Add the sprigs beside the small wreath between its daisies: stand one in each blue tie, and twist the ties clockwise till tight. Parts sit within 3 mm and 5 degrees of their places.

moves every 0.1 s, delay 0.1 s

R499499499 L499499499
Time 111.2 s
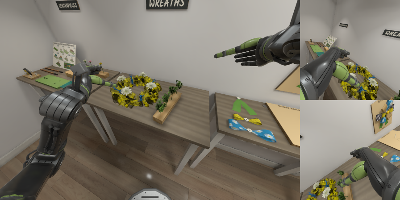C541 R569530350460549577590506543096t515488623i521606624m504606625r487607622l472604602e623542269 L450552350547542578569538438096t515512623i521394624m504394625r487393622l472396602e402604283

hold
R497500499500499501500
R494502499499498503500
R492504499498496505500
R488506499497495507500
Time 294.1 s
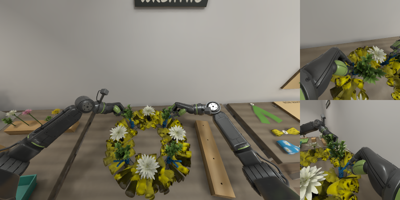C541 R525615346430568476442467575000t514542624i517552625m507544569r490541561l478540556e596609273 L464613347571567478490479403000t515459624i517448626m507456571r490460563l479460556e383591274

R499499499471528491500t503508498m500500498r500501498 L501499500529527491500m500500497r500500497l501499498
R499499498471527491500m500501498r500501498l500500498e508489504 L502499500529527491500m500500497l501499498e519526498
R499500499471528491500m500501498r500501498 L502499499530528491500m500500497r500499498l500499498
R499500499469530490500l500500499 L502500499531529491500
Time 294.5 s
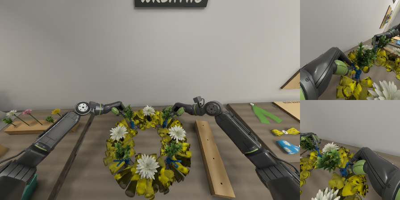C541 R525615345430567476478511597000t513543624i517553625m507544566r490542559l478541553e604603271 L464613347571567478452525416000t515460625i517449625m507456567r490460560l479460554e386599270

R499500499466532489500 L502500499533531490500
R499500499464534489500 L502499499536534489500m500500499r500499499l500500499
R500501499463535488500 L502499498537535489500
R500501499463534487500 L502498498536534490500r500499499
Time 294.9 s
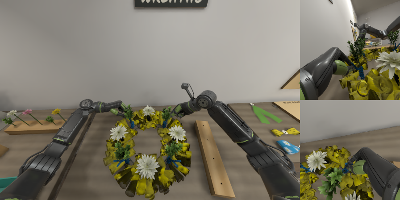C541 R525614345429566477528557577000t513543624i517552625m507545565r490542558l478541553e600599281 L464613347572566479431565469000t516459625i517449625m507456565r490459558l478459553e400606278

R499500498463534487500i500495499m500500499e478474537 L502498498526525493500i501506498r500499499
R499500497463534488500e486461535 L502498498512512497500
R500500497473525491500t504508497e492467524
hold
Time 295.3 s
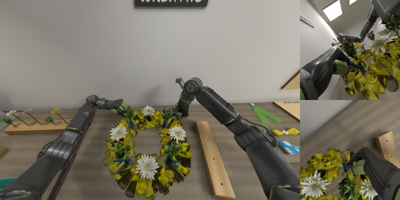C541 R525614345429567477565574516000t513543625i517552625m507545564r490542558l478541553e592588296 L465613347572566479434575509000t517459625i517450625m507456565r490458558l478459552e409603289

R500500497497502499500t503509497i501495498
Ri501494497r499500499
Rt502508498i501495498
Rt501504499i500498499r500500499 L501498498t499495498i501503499m500500501r500500501l501500501
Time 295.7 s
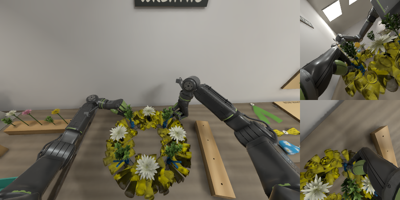C541 R525614345429567478567574509000t513542624i517551625m507545564r490542558l478541553e591584298 L465612347572566479434575510000t517459625i517450625m507456565r490458558l478459552e409603289

R500499499t500499500i500500501r501500500e500495502 L500497499t498503499i499494500m500500505r500502503l501501504
R503495501t500497500i499503500e503489503 L498494501t498510500i498486501m500501508r500502506l500501503
R506491505t500495500i499505500e504484504 L495490504t499511500i498486500m500501508r500501504l500501506
R512486506t501487500i499513499m500499503r500499502l500500502e507479504 L489486506t500510500
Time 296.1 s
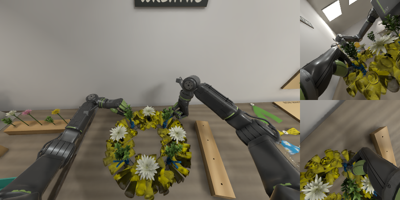C541 R526614345429567477567574509000t513541625i516552626m507545564r491542557l478541553e592582299 L464611348572566479434574510000t515464624i516442625m507457571r490460562l478460555e409602290

R516482506500499500500t502489500m500499506r499500504e510476502 L484483506t500505500r500500502l501501503
R513486504511489503500i499509500m500499507r499499503l501498503e519484492 L487487503489490504500r500500502
R506493501526475508500l501498503e527498480 L494494501474475508500r500500502
R501498498534468511500m500499503r500500502l501499504e529513471 L498499498465467511500r500500502
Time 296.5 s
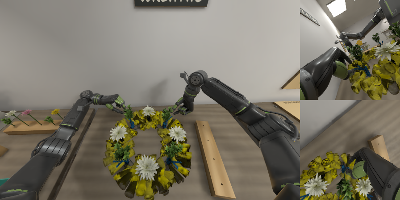C541 R531608348430567476562574526010t515529625i515565625m507543571r490541561l478540555e597573297 L459606350571567479430571493010t515472624i515436625m507457574r490460564l479461559e406599290

R500499498537466512500m499500502r500500502l500500504 L500499498463465511500
R501499500537466512500m499500502r500500502l500500502 L501499499464465511500t500499500
R501499501536466511500r500500502l500500501 L501499500465466510500e463478477
R500499501533468511500r500500502 L500499500467468509500e461459487
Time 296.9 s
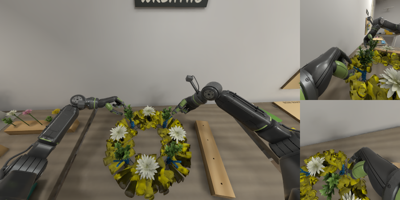C541 R531608349430567476520551584010t515529625i515565626m506543573r490541563l478539559e610579285 L459606350571567479442537427010t515471624i515436625m507457574r490460566l479461559e391601275

R500499500530472510500 L499499499470471509500e468453495
R501499500529474509500 L498499499471472508500
R500499500529474509500r500499501 L499500499472473508500
R500499500528474509500e490527494 L500499499472473508500
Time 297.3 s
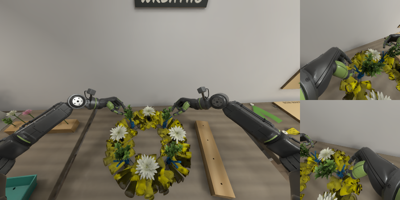C541 R531608349430567476475508597010t515529625i515565626m506543574r490541565l478539559e614585275 L458606350571567479479491403009t515471624i515436625m507457574r490460566l479461559e378584272

R500500499528473509500 L500498499471472509500
R500500499530471509500 L500499499470471509500
R500499500532470510500 L500498499469470509500
R499499499533468511500 L500499499466469510500
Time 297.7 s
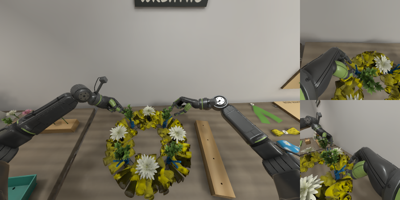C541 R531608349430567476441464572010t515529625i515565626m506543574r490540566l478539559e608596275 L458606350571567479522450416009t515471624i515436625m507457574r490460566l479461559e380577279

R499499498535467511500 L500499499464467510500e525484534
R499499499537466511500 L501498498463466511500
R499498499535467510500 L501497498466468510500e529484531
R499498498522479506500 L501498498479480506500
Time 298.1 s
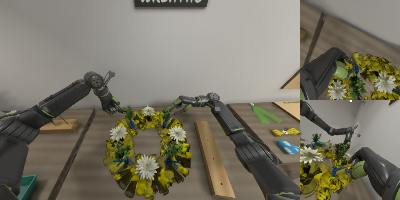C541 R531608349429567477430429509010t515529625i515565626m506543574r490540566l478539559e593600286 L458606350571567479561426473009t515471624i515436625m507457574r490460566l479461559e390572293

R500498498508492502500 L500499498492493502500
R500499497
L501498498
hold
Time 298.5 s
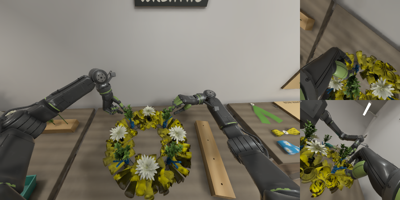C541 R531607348429567476433426490010t515529625i515565626m506543574r490540566l478539559e587598293 L458606349571567479566426491009t515471624i515436625m507457574r490460566l479461559e394569297

hold
hold
hold
R492506495t500506500i500495500 L509507497501502500500t500495500i500503500
